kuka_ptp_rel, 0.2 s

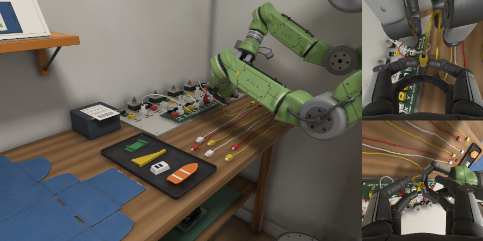R joints -2 -28 85 62 86 -138 -41, 472 -52 148, 10 52 -85, -35 81 46, 49, tips 19 -31 146, 18 33 146, -18 21 147, -18 -18 146. L joints -8 -37 64 79 62 -83 29, 504 -11 87, 45 -65 -61, -86 -15 -48, 11, tips 18 14 130, 18 -13 130, -18 -6 129, -18 6 130. Torso joints 646. Base. Camera -28 831 416, 60 -69 -41, -75 -66 1

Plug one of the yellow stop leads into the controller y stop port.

R: PTP_REL {A1 -0.24, A2 0.16, A3 -2.45, A4 0.87, A5 -0.70, A6 2.46, A7 -2.22}
R: GRIP(48.3)
L: GRIP(0.0)
